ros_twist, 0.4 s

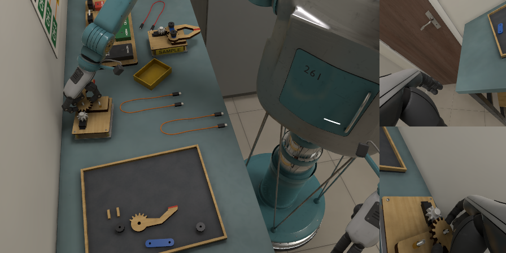R 451 -570 54, -1 -2 -100, 98 -21 0, 25, tips 17 20 107, 16 75 107, 6 44 63. L 393 194 150, 0 0 -100, -100 0 0, 96, tips 15 12 123, 21 -106 124, 4 -106 125. Base. Camera 742 67 814, -46 -36 -81, -62 79 0

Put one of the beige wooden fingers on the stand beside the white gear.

right_twist: {linear: {x: 0.000, y: 0.001, z: -0.015}, angular: {x: 0.00, y: 0.00, z: 0.00}}
right_gripper: {position: 0.010}
right_thumb: {thumb_x: 0.000, thumb_y: 0.000, thumb_z: 0.000}
right_index: {index_x: 0.000, index_y: 0.000, index_z: 0.000}
right_middle: {middle_x: 0.000, middle_y: 0.000, middle_z: 0.000}
left_twist: {linear: {x: 0.000, y: 0.000, z: 0.000}, angular: {x: 0.00, y: 0.00, z: 0.00}}
left_gripper: {position: 0.096}
left_thumb: {thumb_x: 0.000, thumb_y: 0.000, thumb_z: 0.000}
left_index: {index_x: 0.000, index_y: 0.000, index_z: 0.000}
left_middle: {middle_x: 0.000, middle_y: 0.000, middle_z: 0.000}
cmd_vel: {linear: {x: 0.000, y: 0.000}, angular: {z: 0.000}}
